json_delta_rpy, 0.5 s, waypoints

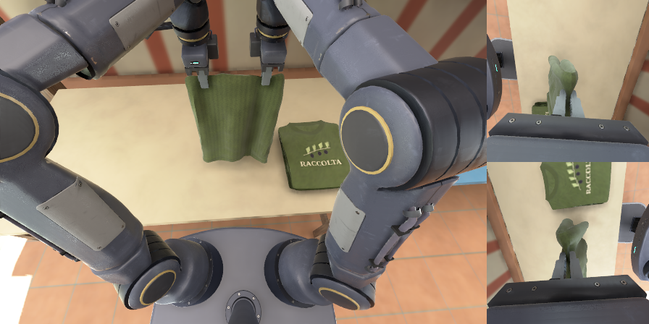R 492 -54 411, 17 1 -99, -98 -7 -17, 7. L 480 104 411, 18 1 -98, 98 6 18, 8. Base. Camera 41 0 732, 52 0 -86, 1 -100 0

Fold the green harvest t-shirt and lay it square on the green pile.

{"right": {"position": {"x": 0.0, "y": -1.2, "z": 0.2}, "rotation": {"roll": -0.1, "pitch": -0.1, "yaw": 0.2}, "grip": 0.04}, "left": {"position": {"x": 0.0, "y": -1.0, "z": 0.4}, "rotation": {"roll": 0.0, "pitch": -0.1, "yaw": 0.1}, "grip": 0.06}, "base": {"forward": 10.1, "left": -145.7, "turn_left": -0.1}}
